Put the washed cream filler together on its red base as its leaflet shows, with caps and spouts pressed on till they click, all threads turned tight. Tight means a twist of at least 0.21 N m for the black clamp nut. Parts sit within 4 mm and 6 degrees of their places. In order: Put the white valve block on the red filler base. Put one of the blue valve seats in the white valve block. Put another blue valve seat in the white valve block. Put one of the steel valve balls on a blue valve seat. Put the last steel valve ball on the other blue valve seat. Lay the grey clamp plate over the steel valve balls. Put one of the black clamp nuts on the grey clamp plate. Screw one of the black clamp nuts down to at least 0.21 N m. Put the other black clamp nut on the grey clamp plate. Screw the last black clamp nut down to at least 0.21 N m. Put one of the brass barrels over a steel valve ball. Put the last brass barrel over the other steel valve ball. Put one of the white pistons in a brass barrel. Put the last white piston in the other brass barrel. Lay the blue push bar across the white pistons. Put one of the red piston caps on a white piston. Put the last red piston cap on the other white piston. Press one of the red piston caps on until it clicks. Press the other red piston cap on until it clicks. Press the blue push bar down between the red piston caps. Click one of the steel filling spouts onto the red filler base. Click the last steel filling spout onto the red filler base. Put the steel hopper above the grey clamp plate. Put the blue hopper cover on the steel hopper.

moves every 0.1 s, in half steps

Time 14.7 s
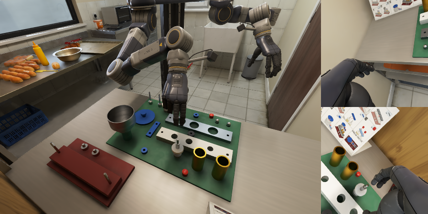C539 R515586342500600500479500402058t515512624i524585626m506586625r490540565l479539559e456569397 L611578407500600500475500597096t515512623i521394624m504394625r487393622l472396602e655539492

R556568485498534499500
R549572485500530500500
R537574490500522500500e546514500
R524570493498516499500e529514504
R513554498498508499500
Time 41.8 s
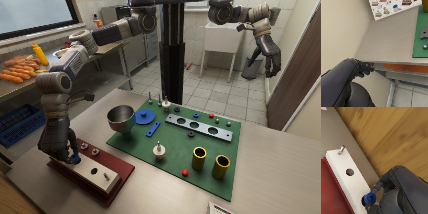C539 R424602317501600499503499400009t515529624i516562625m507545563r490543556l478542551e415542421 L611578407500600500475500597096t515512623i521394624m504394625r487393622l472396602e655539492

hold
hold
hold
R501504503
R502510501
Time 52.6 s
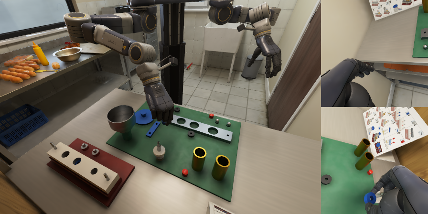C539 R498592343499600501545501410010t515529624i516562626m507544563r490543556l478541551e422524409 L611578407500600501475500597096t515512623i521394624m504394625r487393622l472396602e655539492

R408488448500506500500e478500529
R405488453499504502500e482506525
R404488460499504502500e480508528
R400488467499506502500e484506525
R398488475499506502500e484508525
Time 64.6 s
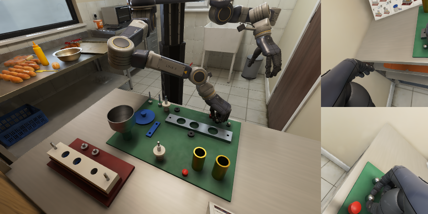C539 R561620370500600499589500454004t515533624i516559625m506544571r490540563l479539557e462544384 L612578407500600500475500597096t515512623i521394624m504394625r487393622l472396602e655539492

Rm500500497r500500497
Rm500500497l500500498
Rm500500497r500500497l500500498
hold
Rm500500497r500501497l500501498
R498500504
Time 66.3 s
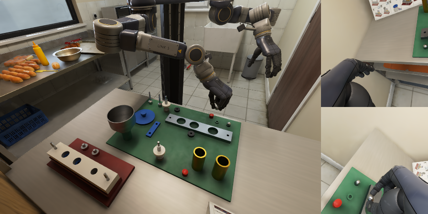C539 R555598366500600499587500450004t515533624i516559625m507545563r490542556l478542551e454528385 L612579407500600500475500597096t515512623i521394624m504394625r487393622l472396602e655539492

R424454455500512500500e437472528
R416470450500514500500e440482531
R409484449500516500500e444494533
R409492446500516500500e448500533
R409498446500516500500e452504533
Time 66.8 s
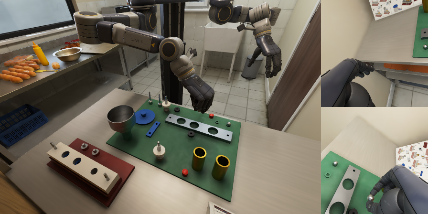C539 R531589352500600500579500438004t515533624i516559625m507545563r490542556l478542551e437523394 L611578407500600500475500597096t515512623i521394624m504394625r487393622l472396602e655539492

R406502447500516500500e454510534
R405500449500516500500e459508535
R403500452500516500500e460506536
R403500457500518500500e467510532
R401500460500518500500e469508533
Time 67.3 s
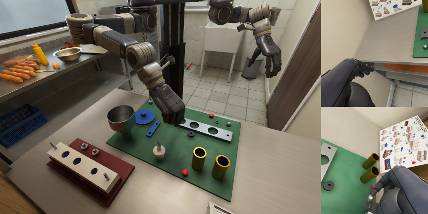C539 R505589338500600500568500427004t515533624i516559625m507545563r490542556l478542551e425525404 L611578407500600500475500597096t515512623i521394624m504394625r487393622l472396602e655539492

R400502462499516502500
R399500464499516502500
R397498467500516500500e475514530
R395500471500516500500e479510527
R395500475500516500500e481508526
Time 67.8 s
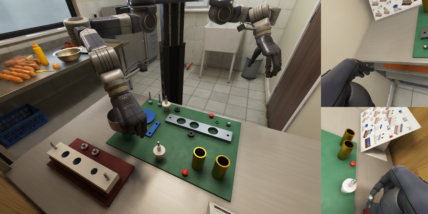C539 R479589328500600500557500418004t515533624i516559625m507545563r490542556l478542551e418529413 L611578407500600501475500597096t515512623i521394624m504394625r487393622l472396602e655539492

R396500478500518500500e484512525
R397498481499518502500e488510518
R396502483499516502500e490514519
R396504483500516500500e493516512
R399508482500516500500e497512505
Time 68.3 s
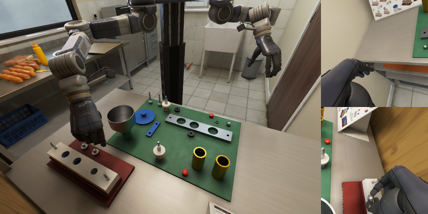C539 R448590322500600500542500409004t515533624i516559625m507545563r490542556l478542551e414532419 L611578407500600500475500597096t515512623i521394624m504394625r487393622l472396602e655539492

R402516484499514502500e501520498
R408522485499514502500e504522497
R423538488500512500500e508528493
R443550492500508500500e511534488
R468546496499506502500e508526493
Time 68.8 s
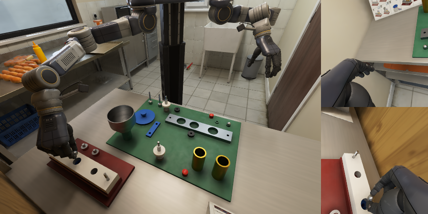C539 R426598318501600500532500405004t515533624i516559625m507545563r490542556l478542551e416539418 L611578407500600500475500597096t515512623i521394624m504394625r487393622l472396602e655539492

R489532499e506516494
R499514502
hold
hold
hold
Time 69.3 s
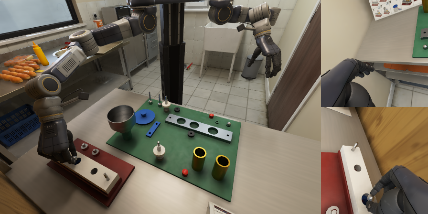C539 R423604317500600500530500405004t515533624i516559625m507545563r490542556l478542551e416541418 L611578407500600501475500597096t515512623i521394624m504394625r487393622l472396602e655539492

hold
hold
R504496502
hold
hold
R501498503
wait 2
R501502503t501509497i501493498r500501500
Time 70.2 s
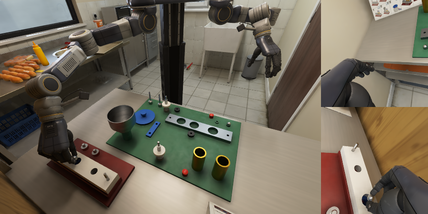C539 R424604317500600500530500405004t515533624i516559625m507545563r490542556l478542551e416541418 L611578407500600501475500597096t515512623i521394624m504394625r487393622l472396602e655539492

R501506503
R501508503
R501508503
hold
hold
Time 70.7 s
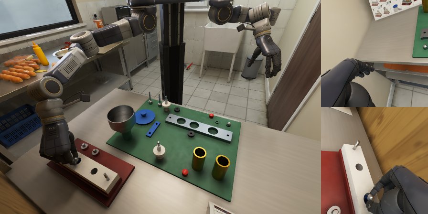C539 R424606317500600500530500405004t515533624i516560626m507545563r490543556l478542551e416543418 L611578407500600501475500597096t515512623i521394624m504394625r487393622l472396602e655539492

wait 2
R498498504t501506498i501494498
Rt500502499i500498499
Rt500499500i500501500
Rt500498500i500502500
Rt500497500i500503500
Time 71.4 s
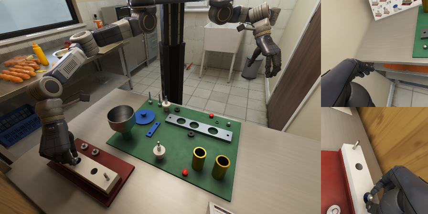C539 R423606317500600500530500405007t515531624i516561626m507545563r490543556l478542551e416543418 L611578407500600501475500597096t515512623i521394624m504394625r487393622l472396602e655539492

Rt500496500i499504500
Ri499505500m500498503r500498503l500498503
Rm500497505r500498506l500499503
Rm500499507r500500505l501498506
Rm500500504r500500503l501499503
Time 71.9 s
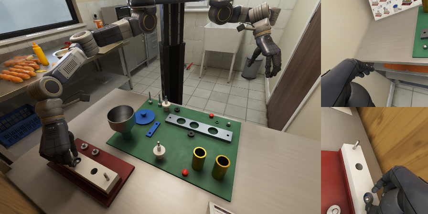C539 R423606317500600500530500405012t515528624i515567626m507542568r490541561l478541554e416543418 L611578407500600501475500597096t515512623i521394624m504394625r487393622l472396602e655539492

Rm500500503r500500502l501498503
Ri500499500m500500502r500500502l501499503
Rm499500502r500500502
Rm499500502r500500502l500500502
Rm500500502 L500498500
Rr500499501 L496494495497502501500
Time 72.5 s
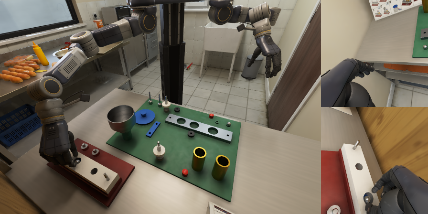C539 R423606317500600500530500405012t515528624i515567626m506542572r490541565l479539559e416543418 L611578406500600500475500597096t515512623i521394624m504394625r487393622l472396602e656539492

Rm500501501r500499501 L490490490493506501500e499518493
Rm500501501 L482484483490510501500e497534485
L477478479487512502500e495536479
Rm500501501 L474472472485512503500e494542474
L469466470479514505500e489548474
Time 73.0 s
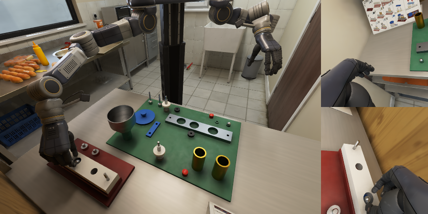C539 R423606317500600500530500405012t515528624i515566626m507543574r490540566l479539559e416543418 L605572399497599489485511598096t515512623i521394624m504394625r487393622l472396602e654547487

L467462469477514506500e484556471
L467458469477514506500e479562464
L468454467475514505500e472572460
L471452469472514505500e464576462
L476452473473510508500e455576465
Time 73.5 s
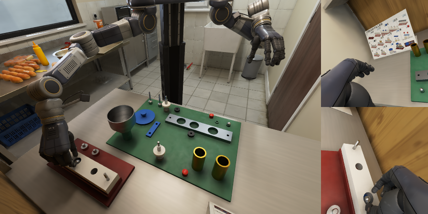C539 R423606317500600500530500405012t515528624i515566626m507544574r490540566l479539559e416543418 L597561390490595469496531595096t515512623i521394624m504394625r487393622l472396602e648564478

L483454477472508510500e445578468
L489460478475506509500e437580469
L498468483476502510500e429578471
L507478488479496509500e421574478
L514490491484494509500e413570485
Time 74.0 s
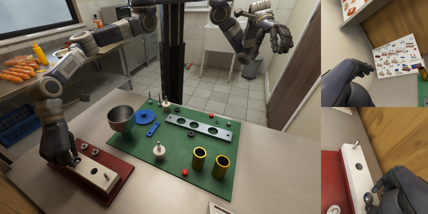C539 R423606317500600500530500405012t515528624i515566626m507544574r490540566l479539559e416543418 L594551383481583447494552585096t515512623i521394624m504394625r487393622l472396602e630585470

L521506495488492509500e406564493
L526524498493490510500e402558504
L528540503500488509500e402550513
L530556512505486507500e403542520
L528572520511486506500e404534530
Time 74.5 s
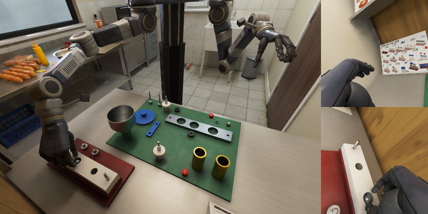C539 R423606317500600500530500405012t515528624i515566626m507544574r490540566l479539559e416543418 L601561383480581444480552583096t515512623i521394624m504394625r487393622l472396602e604600472

L526584528517486502500e408526539
L524594536521488500500e415516545
L519602544523490499500e421510550
L516604554529492497500e429504552
L512602563531492496500
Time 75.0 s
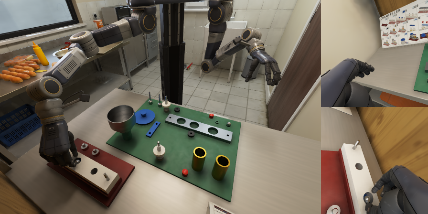C539 R423606317500600500530500405012t515528624i515566626m507544574r490540566l479539559e416543418 L607589395486591462472533590096t515512623i521394624m504394625r487393622l472396602e580604485

L508598570532496495500
L508592574532498492500e454488557
L507584576532500492500e463486555
L507574576529500493500e471484550
L508564574527500492500e474484545
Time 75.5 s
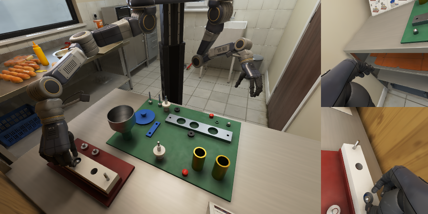C539 R423606317500600500530500405012t515528624i515566626m507544574r490540566l479539559e416543418 L608613417492599489472508596096t515512623i521394624m504394625r487393622l472396602e567600501

L504552568526502494500e481484540
L505542559523504494500e487484532
L507534551518504496500e490488527
L505526541514502496500
L503516529511502497500
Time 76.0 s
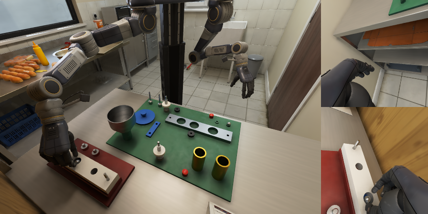C539 R423606317500600500530500405012t515528624i515566626m507544574r490540566l479539559e416543418 L610623431497600507475492596096t515512623i521394624m504394625r487393622l472396602e563596510

L500508516
L501502507
hold
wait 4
L504500502
hold
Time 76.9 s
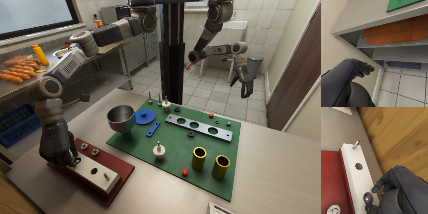C539 R423606317500600500530500405012t515528624i515566626m507544574r490540566l479539559e416543418 L610623432498600509475491596096t515512623i521394624m504394625r487393622l472396602e563596510

hold
R504496502
R503484504
R503470504
R510446503
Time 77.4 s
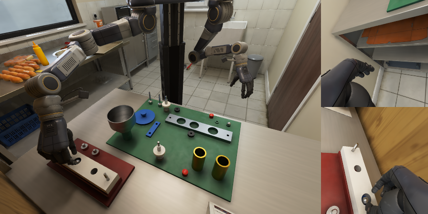C539 R424602318500600500530500405012t515528624i515566626m507544574r490540566l479539559e416541419 L610623432498600509475491596096t515512623i521394624m504394625r487393622l472396602e563596510

R525428504e491456504
R550428509500498500500e492452502
R573440512500496500500e496456500
R591458513500494500500e500464496
R600476513t500498501i500502500e504472493
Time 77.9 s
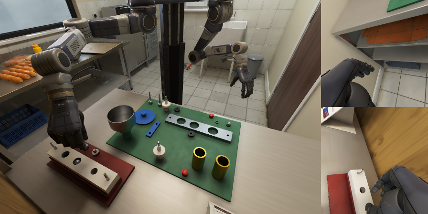C539 R441587320499600500533500406012t515528624i515566626m507544574r490540566l479539559e414530419 L610623432498600509475491596096t515512623i521394624m504394625r487393622l472396602e563596510

R605492516501496498500e509480484
R608500515501494498500t500498500e512478482
R607506517500494500500 L501502503
R607508517500494500500
R609508518500494500500e525484466
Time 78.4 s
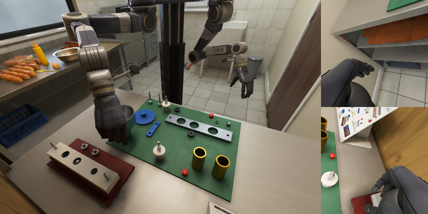C539 R470588323500600500537500407016t515525624i515568626m507544574r490540566l479539559e418524414 L610623432498600509475491596096t515512623i521394624m504394625r487393622l472396602e562596510

R608508519498496499500e529482463
R608508524498496499500e532486462
R606508527500494500500e539488457
R605508529500494500500e541490458
R603510533500496500500e542494459
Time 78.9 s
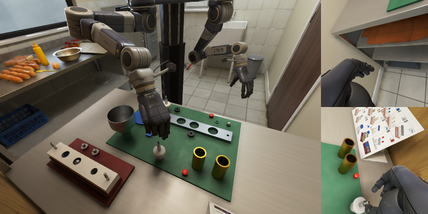C539 R499591330500600500542500409016t515525624i515568626m507544574r490540566l479539559e427520403 L610623432498600509475491596096t515512623i521394624m504394625r487393622l472396602e562596510

R604510535500496500500e548498458
R603508537500494500500e550504459
R601508541e550508461
R600510542500496500500e558510461
R600510547500494500500e564510462
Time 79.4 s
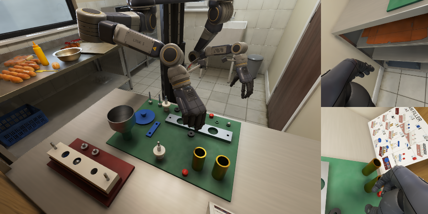C539 R527594340499600500546500411016t515525624i515568626m507544574r490540566l479539559e442521392 L610623432498600509475491596096t515512623i521394624m504394625r487393622l472396602e562596510

R599508549500494500500e566508465
R596508549501496498500e570512467 Le503500499
R596510549498496499500e572514471
R594512548498494499500e575518474
R592518549500494500500e579522479
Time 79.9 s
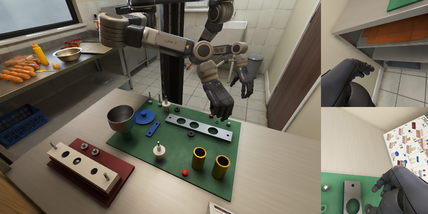C539 R553597353500600500550500414016t515525624i515568626m507544574r490540566l479539559e461525383 L610623432498600509475491596096t515512623i521394624m504394625r487393622l472396602e563596511

R588524547500496500500e584524484
R582534546500496500500e582526487
R567544536e568532496
R549554527500498500500e555538500
R525548516e529532502
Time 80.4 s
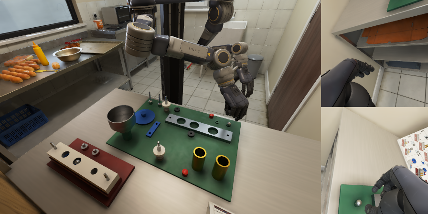C539 R572609363499600500553501415016t515525624i515568626m507544574r490540566l479539559e481533381 L610624432498600509475491596096t515512623i521394624m504394625r487393622l472396602e563596511

R508534506e512524502
R501516503499498497500e502510501
R499504502e500502500
hold
hold
hold
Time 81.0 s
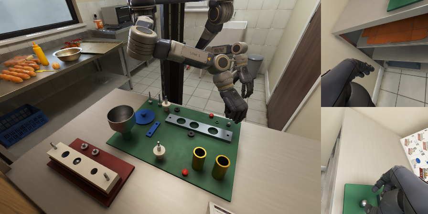C539 R572612363500600500554500416016t515525624i515568626m507544574r490540566l479539559e483535381 L610623432498600509475491596096t515512623i521394624m504394625r487393622l472396602e563596510

hold
R497498501
hold
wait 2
R495506504
R494514508
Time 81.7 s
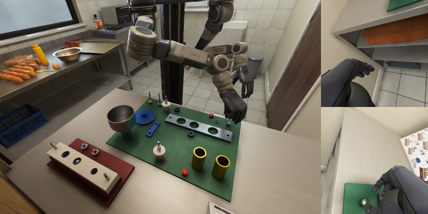C539 R572613363500600500554500416016t515525624i515568626m507544574r490540566l479539559e482536381 L610623432498600509475491596096t515512623i521394624m504394625r487393622l472396602e563596510

R494526508
R497532505
R498528504
R499520502
R499510502
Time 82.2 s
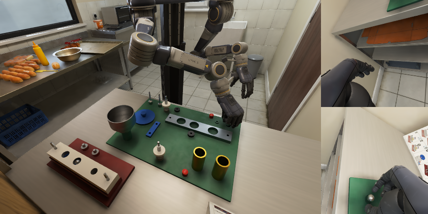C539 R571620364500600500554500416016t515525624i515568626m507544574r490540566l479539559e483541381 L610623432498600509475491596096t515512623i521394624m504394625r487393622l472396602e563596510

hold
hold
Rt500505500i500494500
hold
Ri500494500
Rt500504500i501494500
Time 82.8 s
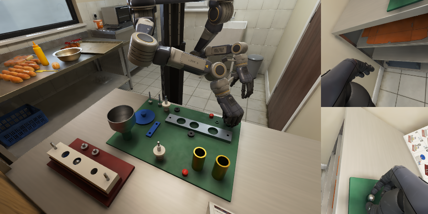C539 R571620364500600500554500416008t515530624i515563626m507544574r490540566l479539559e483541382 L610623432498600509475491596096t515512623i521394624m504394625r487393622l472396602e563596510

Ri501494500
Rt500503500i501494500
Rt501500500i500497499
Rt501504499i501493498m500500499r500500499
Rt501509497i502489496m500500497r500500497l501500497
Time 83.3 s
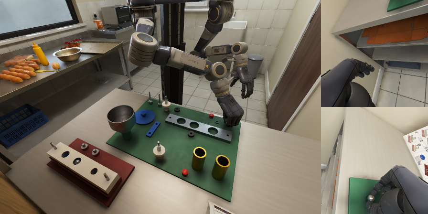C539 R571620364500600500554500416005t515531624i516559626m507544574r490540566l479539559e483541382 L610623432498600509475491596096t515512623i521394624m504394625r487393622l472396602e563596510

Ri502490497
Rt500509498m500500497r500500497
Ri501490497m500500497r500500497l501501497
Rm500500497
Rt501509498m500500497r500500497
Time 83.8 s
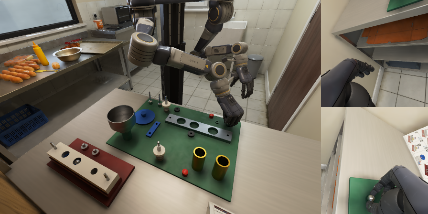C539 R571620364500600500554500416004t515532624i516558626m507544569r490540560l479540554e483541382 L610623432498600509475491596096t515512623i521394624m504394625r487393622l472396602e563596510

Rm500500497r500501497l500500498
R499492502
R499480502m500500497r500501498l500501498
R492458498500502500500e493472496
R482432495m500500497r500501498l500501499e482454495
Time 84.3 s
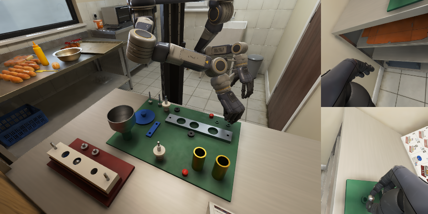C539 R570614363500600500553500415004t515532625i516558626m507544565r490541557l479541552e482538381 L610623432498600509475491596096t515512623i521394624m504394625r487393622l472396602e563596510

R467422489500504500500e463450496
R445426480500508500500e446452498
R428438470500512500500m500501499r499501499l500501499e434458505
R414452465500512500500e424466511 Le501500498
R404466462500512500500e415474518
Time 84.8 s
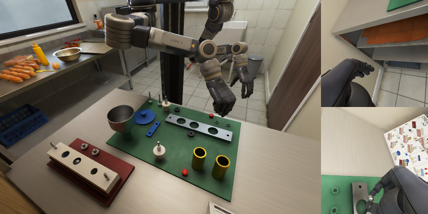C539 R552597356500600500545500411005t515532625i516558626m507545563r490542556l478542551e466525382 L610624432498600509475491596096t515512623i521394624m504394625r487393622l472396602e562595511

R401476460500514500500e417480524
R400484458500516500500e427482526
R397488459502516501500e427486531
R396488460502514501500e429490535
R398488461499514502500e434488537
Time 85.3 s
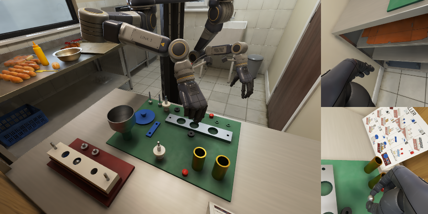C539 R525593344500600500532500405005t515532625i516558626m507545563r490542556l478542551e444521390 L610623432498600509475491596096t515512623i521394624m504394625r487393622l472396602e562595511

R397490463499514502500e437486541
R396490465500514500500e443488542
R393488467500516500500e447488544
R393490472500516500500e450488546
R393490474500516500500e455490546
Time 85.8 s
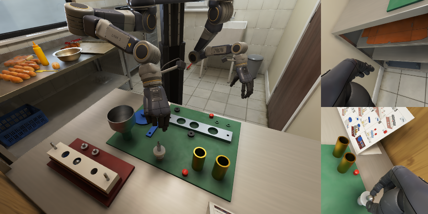C539 R495591335500600500518500402005t515532625i516558626m507545563r490542556l478542551e428517402 L610623432498600509475491596096t515512623i521394624m504394625r487393622l472396602e563596510

R394488477499514502500e460492544
R394486477499514502500e462494545
R392488481500516500500e465500545
R390490484500516500500e471498541
R391490487500514500500e474498540
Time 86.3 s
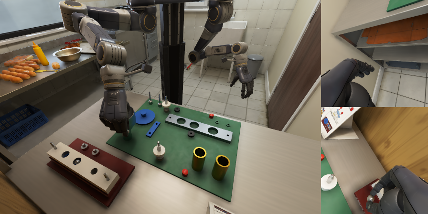C539 R468588329500600500505500400005t515532625i516558626m507545563r490542556l478542551e418516415 L610623432498600509475491596096t515512623i521394624m504394625r487393622l472396602e563596510

R392488490499514502500e477500538
R393488492499516502500e478506536
R392490494500516500500e481506535
R392490494500514500500e484508530
R393494492499514502500e487512525
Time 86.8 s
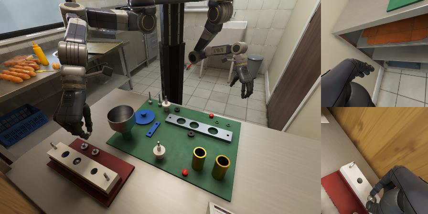C539 R435585326500600500490500400005t515532625i516558626m507545563r490542556l478542551e412518425 L610623432498600509475491596096t515512623i521394624m504394625r487393622l472396602e563596510

R396504494500514500500e491518513
R403518495500514500500e493528510
R412532496499512502500e494536506
R429550496499510502500e498538499
R453564499499506502500e500542491
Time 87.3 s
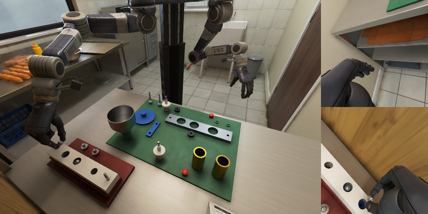C539 R412595324500600500479500402005t515532625i516558626m507545563r490542556l478542551e411525427 L610623432498600509475491596096t515512623i521394624m504394625r487393622l472396602e563596510

R477562501500504500500e503540490
R491544500e504528493
R500524500e504512493
R504508502
hold
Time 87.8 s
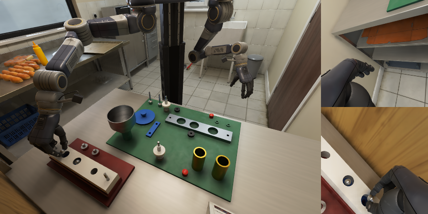C539 R409604324500600500478500402005t515532625i516558626m507545563r490542556l478542551e411532425 L610623432498600509475491596096t515512623i521394624m504394625r487393622l472396602e562595510

hold
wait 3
R503496504
hold
hold
R504498502
